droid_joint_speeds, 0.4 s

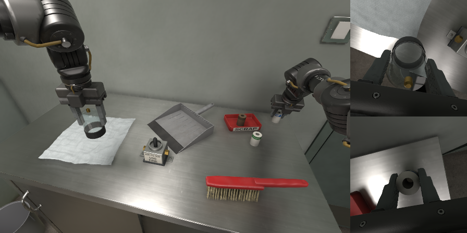R joints 97 29 -130 26 -54 26 121, 748 -544 36, 37 -13 -92, -33 -94 0, 31. L joints 127 19 -122 86 -75 36 147, 573 211 186, 0 0 -100, -9 -100 0, 58. Torso joints 697. Camera 137 -8 509, 80 -7 -59, -9 -100 0

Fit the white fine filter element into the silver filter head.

[0.30, 0.13, 0.19, 0.42, -0.26, -0.25, -0.05, 0.79, 0.00, 0.01, 0.00, 0.01, 0.00, 0.00, 0.00, 0.54, 0.000]
